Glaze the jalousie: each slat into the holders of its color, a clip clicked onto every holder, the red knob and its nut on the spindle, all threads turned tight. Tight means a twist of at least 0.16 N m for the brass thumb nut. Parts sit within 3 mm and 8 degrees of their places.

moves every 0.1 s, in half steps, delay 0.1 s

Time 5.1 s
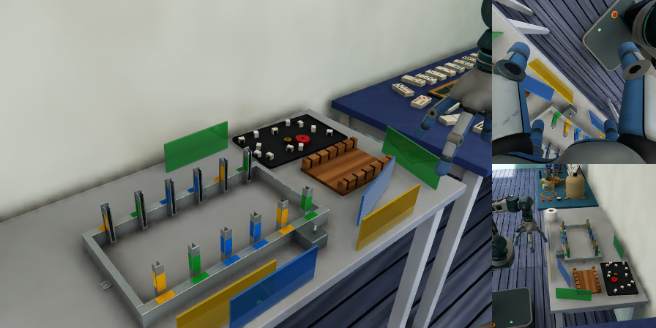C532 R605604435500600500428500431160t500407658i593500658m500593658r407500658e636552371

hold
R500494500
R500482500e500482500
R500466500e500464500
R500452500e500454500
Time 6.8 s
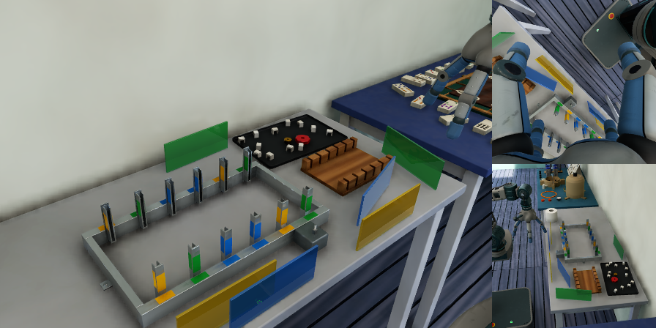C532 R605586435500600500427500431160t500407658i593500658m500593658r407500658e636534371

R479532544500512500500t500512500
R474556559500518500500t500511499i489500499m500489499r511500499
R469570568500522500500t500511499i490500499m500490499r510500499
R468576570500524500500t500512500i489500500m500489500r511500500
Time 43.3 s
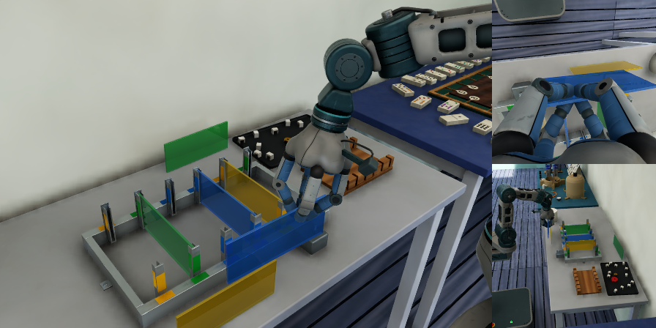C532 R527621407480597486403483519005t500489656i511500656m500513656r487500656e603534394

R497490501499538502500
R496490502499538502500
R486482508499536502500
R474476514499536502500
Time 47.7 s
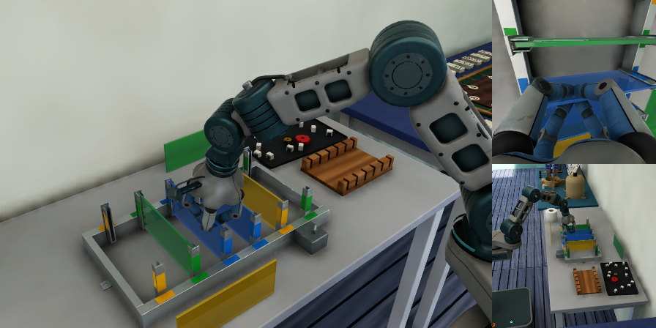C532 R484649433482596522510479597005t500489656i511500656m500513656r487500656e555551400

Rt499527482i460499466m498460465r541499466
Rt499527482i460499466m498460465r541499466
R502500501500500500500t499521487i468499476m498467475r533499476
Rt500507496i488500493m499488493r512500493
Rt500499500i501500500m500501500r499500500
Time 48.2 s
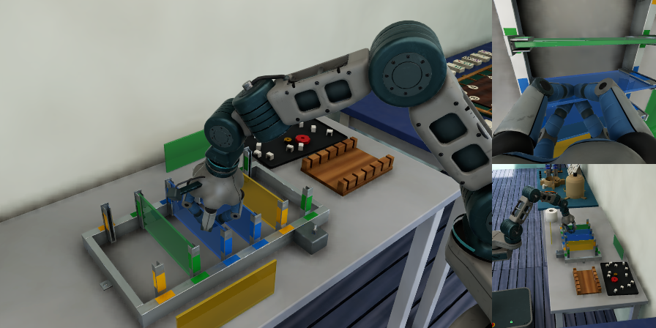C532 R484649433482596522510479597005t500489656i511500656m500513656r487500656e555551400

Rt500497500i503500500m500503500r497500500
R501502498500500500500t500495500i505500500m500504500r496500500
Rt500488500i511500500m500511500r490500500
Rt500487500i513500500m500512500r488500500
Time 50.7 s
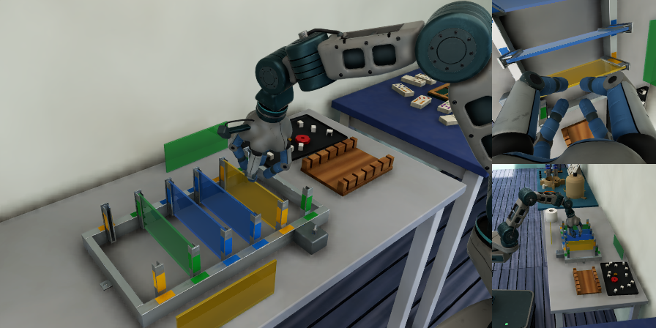C532 R510634462488596525533480592032t500475657i525500658m500526658r474500657e574546409

R496500495 B501500494
B503500486
R500500500 B506500472
R504500505 B508500459
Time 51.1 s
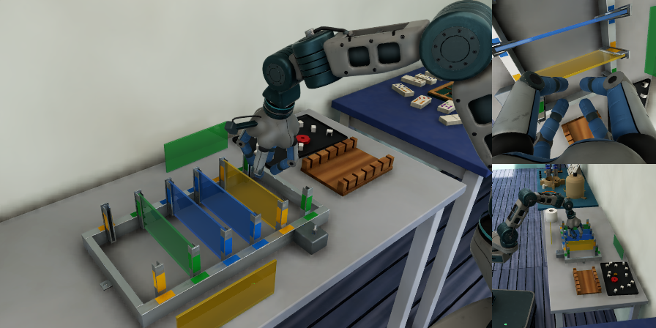C532 R514634466489596526536479591032t500475657i525500658m500526658r474500657e577546411

R504500505 B509500450
B510499442
B512499436
B513499431
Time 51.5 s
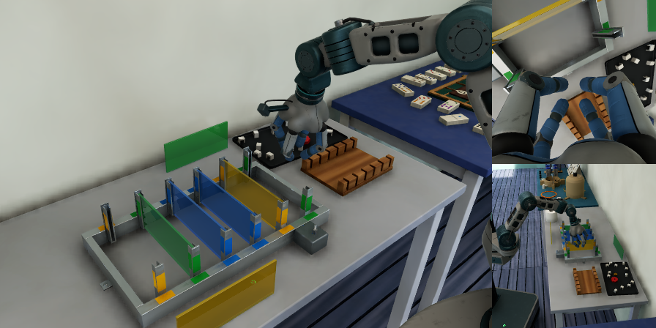C532 R535634485493596528550479584032t500475657i525500658m500526658r474500657e587546420

R502500501 B514499427
B514499424
B514499423
B514499424
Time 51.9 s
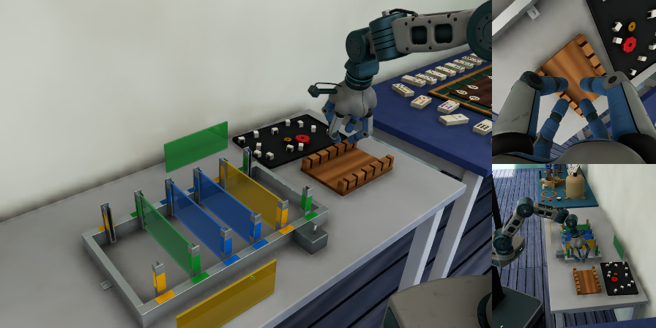C532 R568634506500596528568480570032t500475657i525500658m500526658r474500657e604546431

B514499427
B513499432
B511499438
B510499445
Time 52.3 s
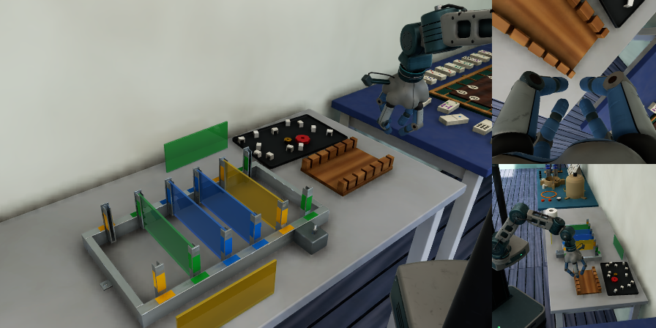C532 R605634518506596528582480553032t500475657i525500658m500526658r474500657e623546437

R498500499 B509499454
R497500501 B507499463
B505499474
B503499485
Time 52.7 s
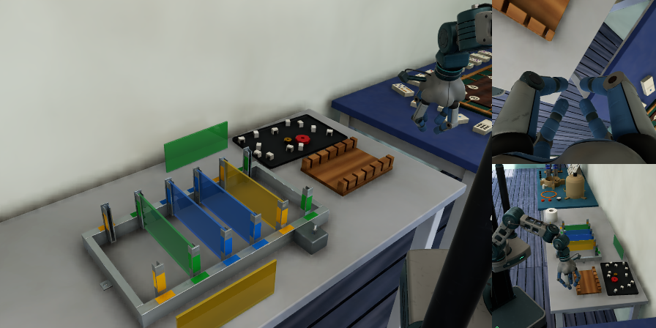C532 R627634521509596527589480542032t500475657i525500658m500526658r474500657e636546438

R497500501
B502500505
B504500513
R500500500 B507500522
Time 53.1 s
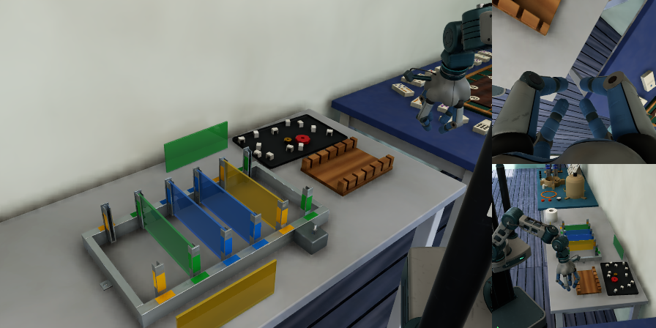C532 R628634522510596527589480541032t500475657i525500658m500526658r474500657e638546439

R498500499 B509500529
R497500501 B512500536
B514500543
B516500550
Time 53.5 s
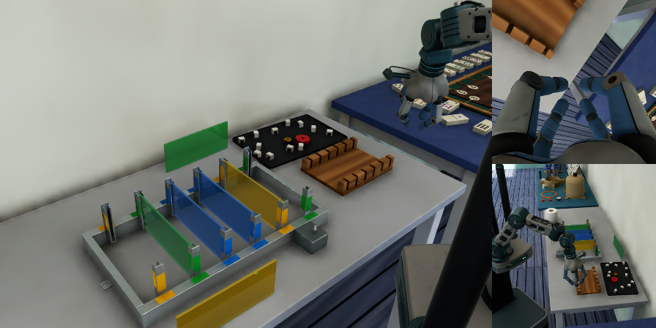C532 R614634527507596528585480549032t500475657i525500658m500526658r474500657e632546445

R498500499 B519501556
B521501562
B522501567
B524501572
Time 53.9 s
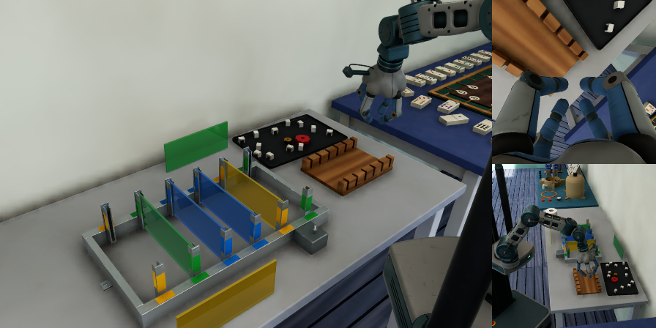C532 R587634533502596528575480563032t500475657i525500658m500526658r474500657e619546454

R498498499 B525502577
B526502581
B527502582
R500500500 B528502583
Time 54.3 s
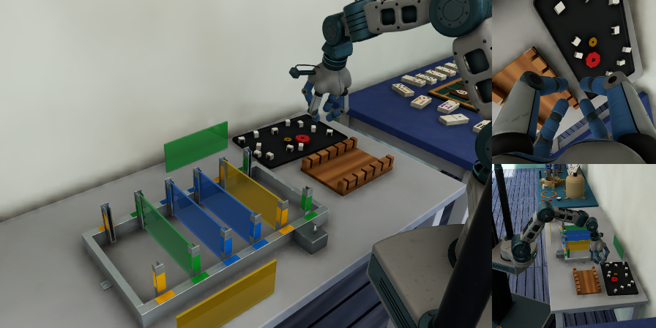C532 R549634533496596528559480578032t500475657i525500658m500526658r474500657e599546463

B528503585
B528503585
B528503583
B528503580
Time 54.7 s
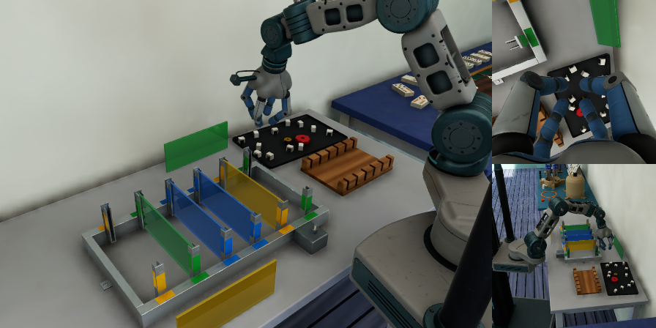C532 R509634523489596526537480591032t500475657i525500658m500526658r474500657e575546468

B527503578
B526502575
B525502571
B524502568
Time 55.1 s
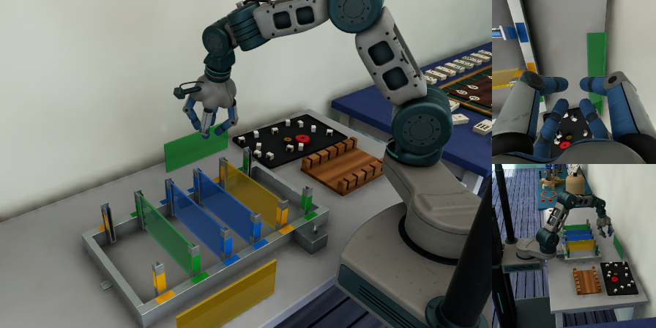C532 R474634504483596523514480597032t500475657i525500658m500526658r474500657e551546467

B522502564
B520502558
R502500501 B519502552
B517501546
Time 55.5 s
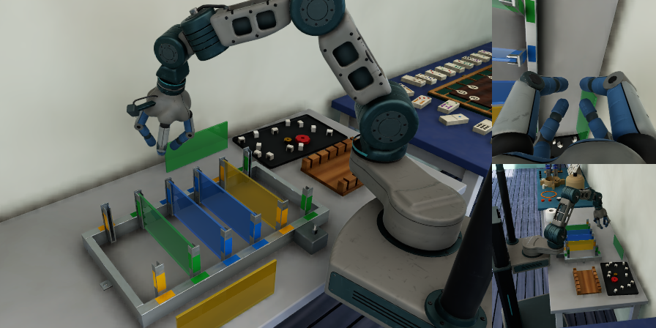C532 R450634483479596519495480598032t500475657i525500658m500526658r474500657e532546462

B514501539
R502498501 B511501533
R502498501 B509501527
B507501520
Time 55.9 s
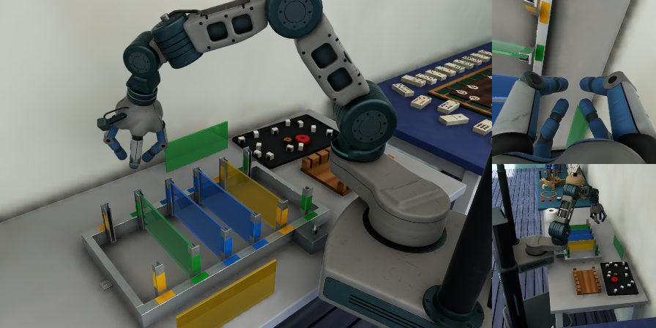C532 R438634469477596516483480596032t500475657i525500658m500526658r474500657e521546457

B504501512
R502500504 B501501505
hold
hold
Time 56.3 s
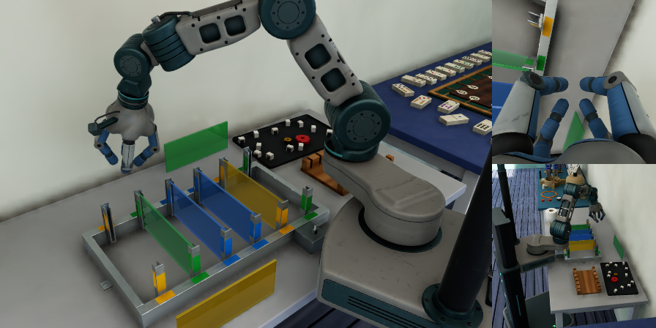C532 R435634466476596516480480596032t500475657i525500658m500526658r474500657e517546455

hold
R507492493500496500500 B500500500
R516482482499488497500
R533482459498480496500
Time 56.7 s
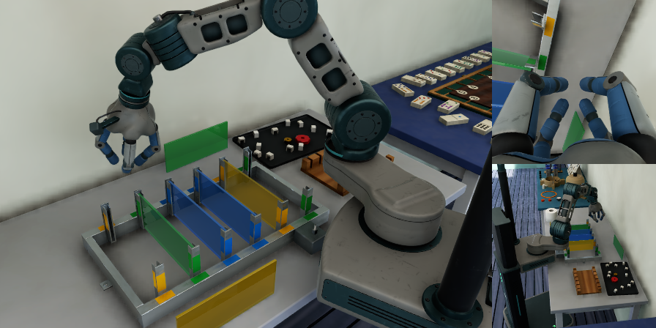C532 R436633465476596515478480595032t500475657i525500658m500526658r474500657e518546455

R547486440497472493500
R559494429497466493500
R563500424495464492500
R563506424496466491500
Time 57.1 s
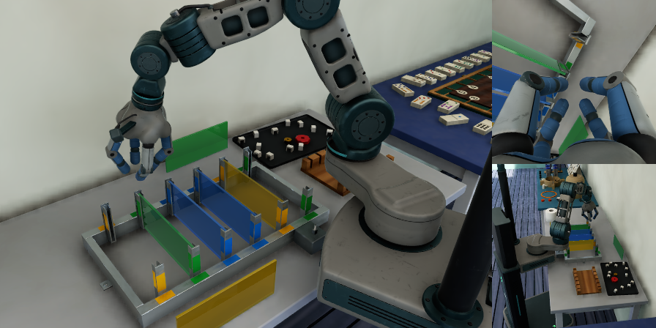C532 R446631452477597508458483589032t500475657i525500658m500526658r474500657e526541454

R563508424498466489500
R564508422499464490500
R564506422498464492500
R564506422498464492500
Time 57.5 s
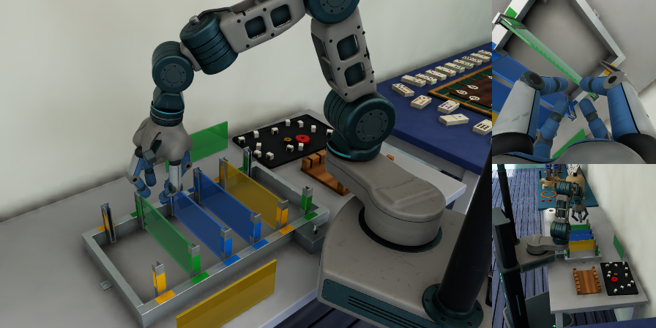C532 R460632435482598502435487575032t500475657i525500658m500526658r474500657e533538452

R563508424499464490500
R563508424501466491500
R562508421501466491500
R564508422501466491500
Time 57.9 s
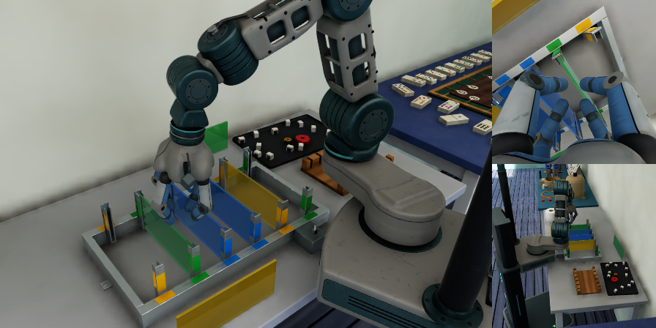C532 R473634418488599498417491556032t500475657i525500658m500526658r474500657e538536449

R563508424502464489500
R561510423504464490500
R560516424503464492500
R558524428503466492500
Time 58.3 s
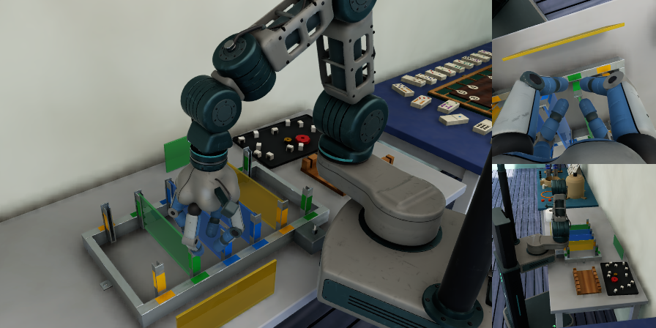C532 R486636401495600498405496532032t500475657i525500658m500526658r474500657e538536444

R552530436503470492500e489512462
R536530454503476495500
R522524476502484497500
R509514489
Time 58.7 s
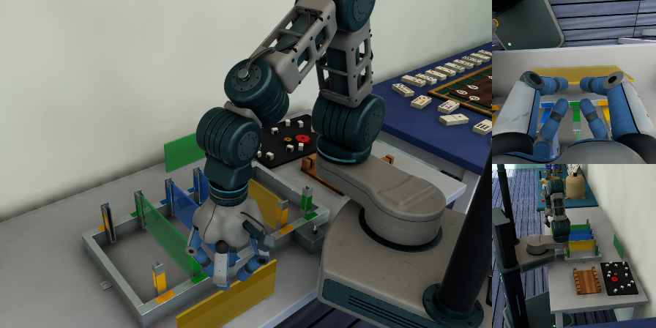C532 R496642390499600500401499512032t500475657i525500658m500526658r474500657e536537436

R502506497498498499500
hold
hold
hold
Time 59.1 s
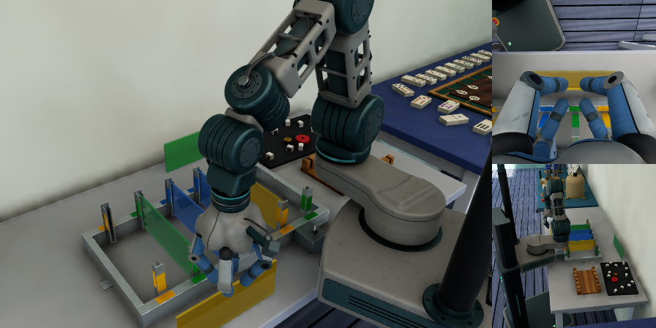C532 R497643389500600500400500510032t500475657i525500658m500526658r474500657e535538435

hold
R499510502
R496522502t500505500i494500500m500495500r505500500
R497534501
R500538500t500505500i494500500m500495500r505500500
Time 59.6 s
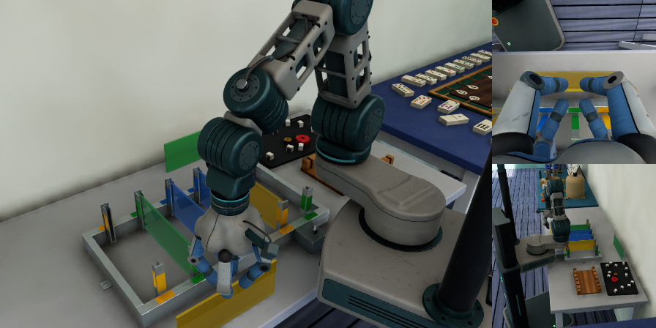C532 R496645389500600500401500510030t500476657i525500658m500525658r475500657e534538434

R500534500t500505500i494500500m500495500r505500500
R500528500t500505500i494500500m500495500r505500500
R500516500t500505500i494500500m500495500r505500500
Rt500505500i494500500m500494500r505500500
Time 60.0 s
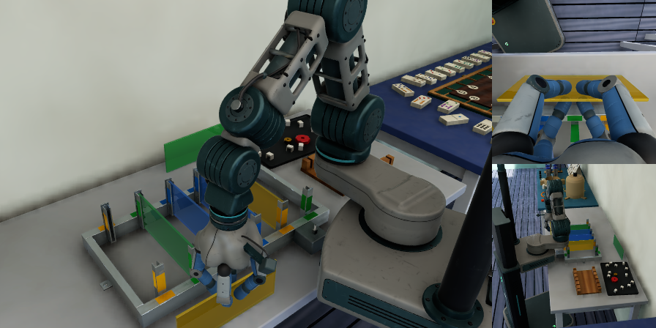C532 R496653389500600500401500510017t500483657i517500658m500518658r482500658e532540431

Rt500505500i499500500m500494500r505500500
Rt500505497i490500495m500491495r509500495
Rt500516490i473500482m500474483r526500484
R500498500t500526481i459500467m500461468r539500469
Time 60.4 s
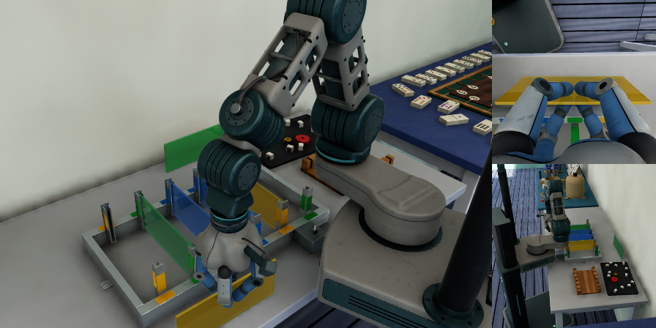C532 R496653389500600500401500510010t500486658i514500658m500515659r485500658e531541430

R500482500t500528479i457500462m500459464r541500465
R500464500t500527480i458500463
R500438500t500526481i459500464m500460466
R497418501500504500500
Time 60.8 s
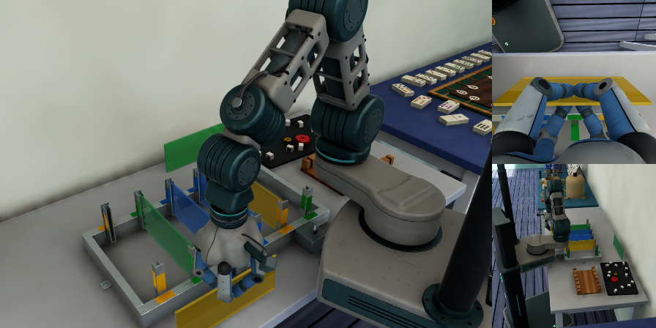C532 R496650389500600500401500510005t500488656i512500657m500513656r487500656e533540432

R492418505500516500500
R484432511500530500500
R474444514501536498500
R470448517501536498500
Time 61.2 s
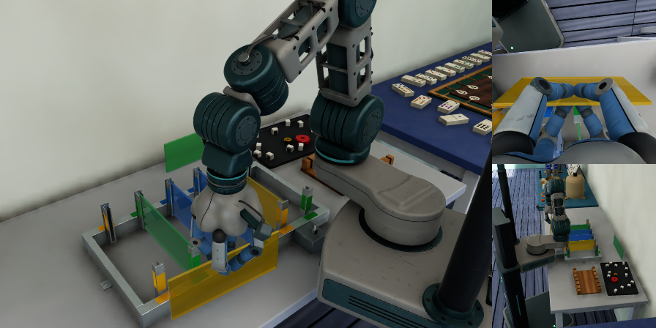C532 R494634390500600499402500521005t500488656i512500657m500513656r487500656e537536438

R468450517500536500500
R468452517500534500500
R468464517500534500500
R468476517502534501500
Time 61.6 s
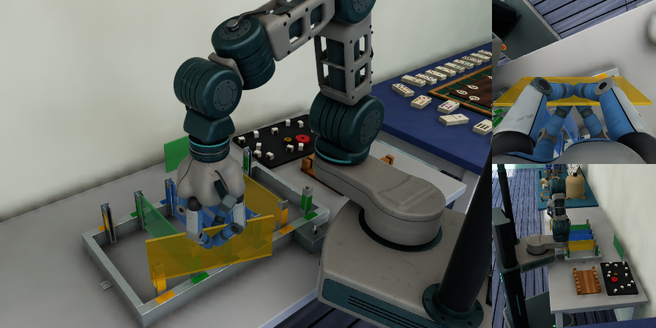C532 R488624394500600499411501546005t500488656i512500657m500513656r487500656e537535441

R463486521502536501500
R455492526500536500500
R451496528500536500500
R451496528500536500500
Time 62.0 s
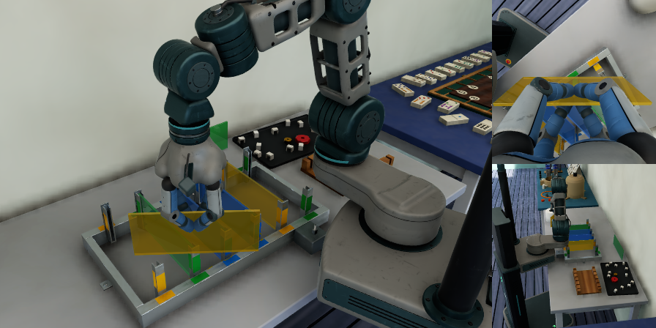C532 R480620398500600500426500568005t500488656i512500657m500513656r487500656e535536441

R451496528500536500500
R449496529502536501500
R449498529502536501500
R450498527499536502500
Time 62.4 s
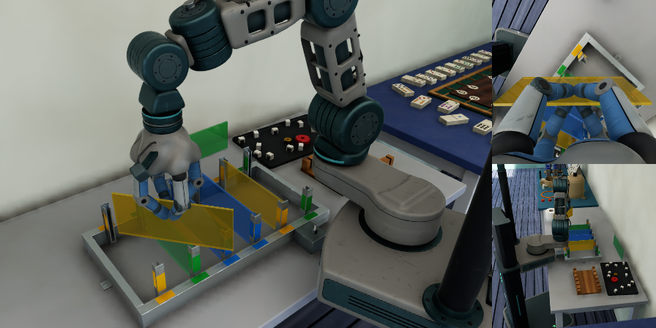C532 R469620405501600500447500585005t500488656i512500657m500513656r487500656e529537441

R451500528499536502500
R451500528502536501500e469520500
R450502527502536501500e468520499
R451506528500538500500
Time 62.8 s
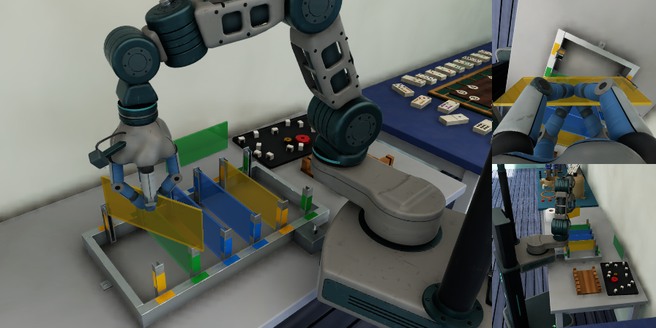C532 R458620411500600500472500596005t500488656i512500657m500513656r487500656e523540441

R451510528499538502500
R456514524499536502500
R470518517500528500500
R483520508502520501500
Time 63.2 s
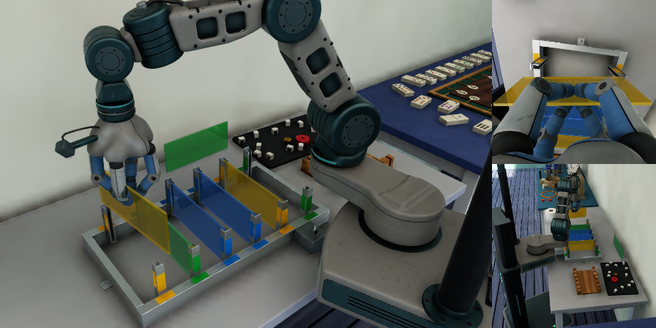C532 R448622417500600500499500600005t500488656i512500657m500513656r487500656e515544441

R493514503502512501500
Rt500525482m501460465
hold
hold
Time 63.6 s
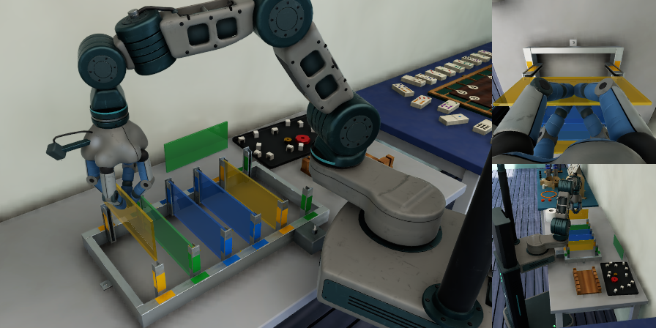C532 R446625418500600500509500600005t500488656i512500657m500513656r487500656e513545440

R501504498
R501512498502498501500
R500516500
R500518500
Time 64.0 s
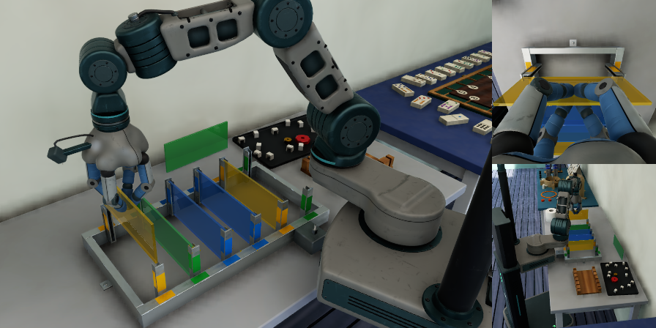C532 R446627418500600501508499600005t500488656i512500657m500513656r487500656e513545440

R502526501
R500536500
R501556498
R501570498
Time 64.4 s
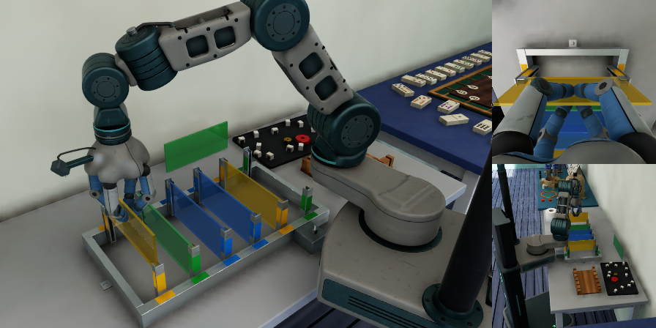C532 R446634418500600501509499600005t500488656i512500657m500513656r488500656e512546439

R500570500m501460465
R500560500m501460465
R500540500m501460465
R500522500m501460465
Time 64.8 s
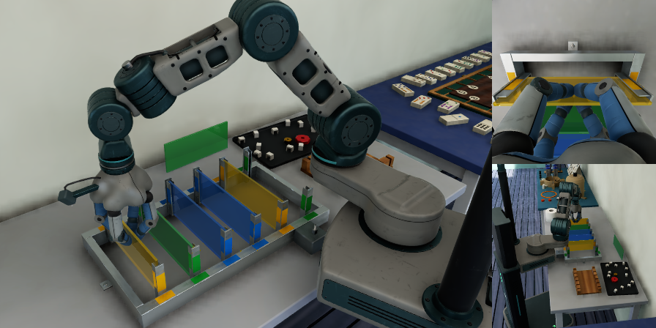C532 R446649418500600501509499600005t500488656i512500657m500513656r487500656e507550438

R500508500m501460465
Rm501460465
Ri458500463m502460465
Rm502460465
R500500500t500520488i466500475m501468476r532500477
Rt500507496i487500493m501488493r512500493
Rt500499500i501500500m500501500r499500500
Rt500497500i503500500m500503500r497500500
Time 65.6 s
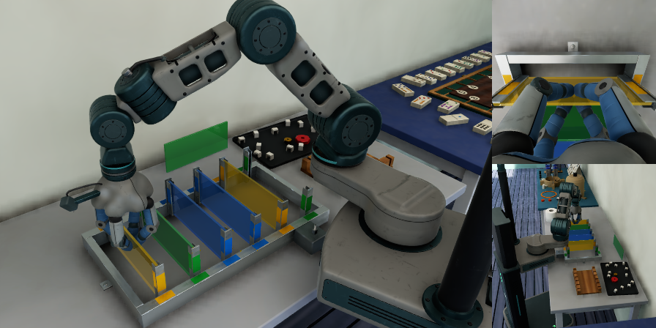C532 R446651418500600501508499600007t500487656i512500657m500514657r486500656e506551438

Rt500495500i505500500m500504500r496500500
Rt500490501i511500500m500510500r490500500
Rt500488501i512500500m500511500r489500500
Rt500493501i508500500m500507500r493500500
